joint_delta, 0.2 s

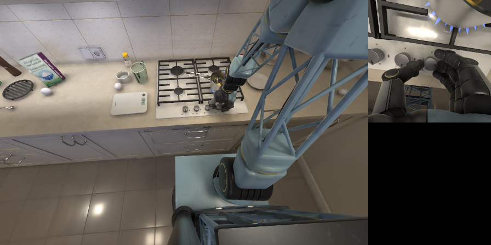R joints 5 13 -1 140 5 18 72, 496 -39 28, 14 1 -99, 12 -99 1, 32, tips 0 -25 175, 30 19 176, 0 30 179, -30 20 176. Torso joints 486. Base. Camera 6 200 713, 49 -2 -87, -5 -100 0

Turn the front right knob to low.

R503502503497491503480485t500508497i500500500m500487497r500501500 B500500500
